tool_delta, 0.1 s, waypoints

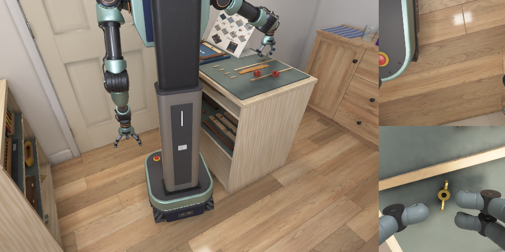R 530 637 1583, 0 100 0, -96 0 -30, 24, tips 0 -21 129, 12 20 130, -12 20 130. L -374 991 1055, -6 100 -2, -97 -6 -23, 126, tips 0 75 145, 12 -74 147, -12 -74 147. Base. Camera 1480, 0 62 78, 100 0 0

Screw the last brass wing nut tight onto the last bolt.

R501501533500500499501t500500500i500501500m500501500 L500500500500500500500 B501500500
